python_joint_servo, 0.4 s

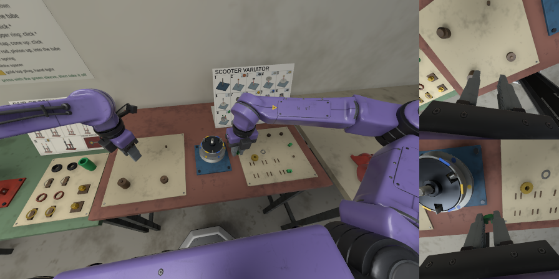R joints 114 52 70 124 72 99 33, 407 -162 132, 0 -1 -100, 8 -100 1, 18. L joints 151 45 35 120 -34 -82 -146, 425 215 176, 0 0 -100, -62 -78 0, 34. Torso joints 702. Base. Head -9 53. Camera 124 -11 604, 60 -9 -79, -15 -99 0
right.servo_j([1.985, 0.908, 1.227, 2.156, 1.249, 1.720, 0.581])
right.gripper.move(0.018)
left.servo_j([2.627, 0.792, 0.611, 2.103, -0.593, -1.434, -2.545])
left.gripper.move(0.034)
torso.move(0.702)
base.move(0.000, 0.000, 0.000)
head.move(-0.150, 0.919)

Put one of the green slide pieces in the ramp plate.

right.servo_j([1.946, 0.607, 1.326, 1.936, 1.313, 1.741, 0.872])
right.gripper.move(0.000)
